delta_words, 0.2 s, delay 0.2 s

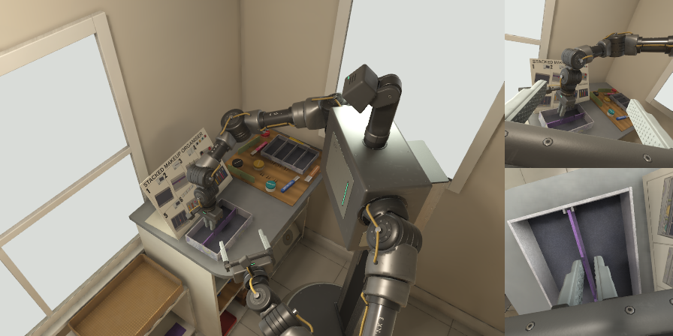R -171 1293 970, -1 100 0, -82 0 57, 16. L -28 956 663, -29 7 95, 95 -8 30, 110. Base. Camera 1381, 0 70 71, 100 0 0

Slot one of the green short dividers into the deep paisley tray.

R right 25 up 3 away 98 cw 2 open 2 L away 1 tipaway 0 B500500500
